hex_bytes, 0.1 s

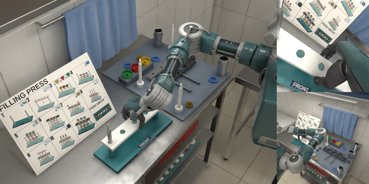R -27 932 829, 1 100 3, -74 -1 68, 52, tips 15 14 124, 24 80 125, 5 80 125, -10 42 56, -22 42 51. Base. Camera 1036, -1 68 73, 100 1 0

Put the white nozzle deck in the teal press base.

7FD8028378008008009E8800800800800800800800800800800800800800800800800800800
